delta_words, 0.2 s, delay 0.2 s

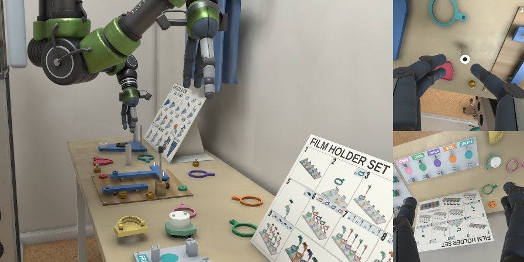R 10 89 803, -1 100 0, -21 -1 98, 126, tips 0 -75 146, 12 74 147, -12 74 147. L -242 340 1576, -2 100 5, 43 5 -90, 36, tips 0 27 145, 12 -26 146, -12 -26 147. Base. Camera 481, 1 22 98, 100 -3 0

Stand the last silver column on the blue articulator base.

R right 0t500500500i500500500m500500500 L left 2 down 13 near 21 cw 9 close 1t500500500i500499500m500501500 B500500500
